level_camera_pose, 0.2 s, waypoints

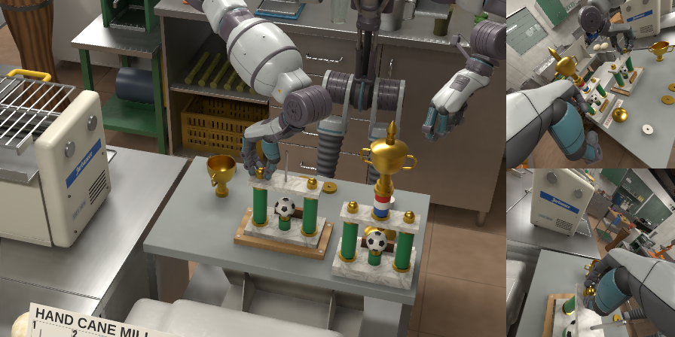R 25 1077 1489, -1 100 -1, -72 0 70, 16, tips 21 40 153, 34 77 155, 8 75 154. L 461 988 1510, 1 100 0, 72 -1 69, 29, tips 24 -24 133, 24 -92 135, 9 -54 93. Base. Camera 1273, 0 58 81, 100 0 0
R506769622499600499428500570016t500500500i500500500m500500500 L615747628501600500572499569029t500500500i500500500m500500500 B500500500

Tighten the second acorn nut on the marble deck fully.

R506769622499600500428500570017t500499500i500501500m500501500 L615747627500600500572500570030t500501500i500500501
